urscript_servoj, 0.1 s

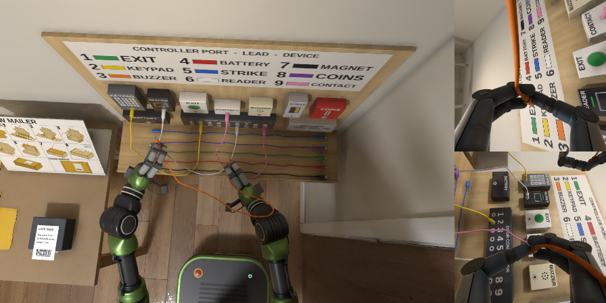R joints -14 -8 115 20 -56 -27, 583 -9 252, 80 59 9, -10 -2 99, 0, tips 0 -8 127, 12 5 129, -12 10 132. L joints 8 -7 126 34 -45 -57, 596 162 414, 73 -52 44, 60 20 -78, 0, tips 0 9 128, 12 -2 129, -12 -10 130. Torso joints 691. Base. Camera 394 -37 1268, 22 3 -98, 5 -100 -2
servoj([-0.2447, -0.1360, 2.0113, 0.3503, -0.9703, -0.4676]) # right
rq_move(255) # right
set_thumb([0.000, -0.008, 0.127]) # right
set_index([0.012, 0.005, 0.129]) # right
set_middle([-0.012, 0.010, 0.132]) # right
servoj([0.1391, -0.1147, 2.2010, 0.6000, -0.7906, -1.0021]) # left
rq_move(255) # left
set_thumb([0.000, 0.009, 0.128]) # left
set_index([0.012, -0.002, 0.129]) # left
set_middle([-0.012, -0.010, 0.130]) # left
set_torso([0.691])
set_base([0.000, 0.000, 0.0000])

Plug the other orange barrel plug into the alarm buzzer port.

servoj([-0.0734, -0.0672, 2.0058, 0.3835, -1.0651, -0.8551]) # right
set_thumb([0.000, 0.003, 0.119]) # right
set_index([0.012, -0.004, 0.123]) # right
set_middle([-0.012, -0.004, 0.123]) # right
servoj([0.0995, -0.1472, 2.1027, 0.5982, -0.7457, -1.0946]) # left
set_thumb([0.000, -0.002, 0.121]) # left
set_index([0.012, 0.000, 0.128]) # left
set_middle([-0.012, 0.008, 0.117]) # left
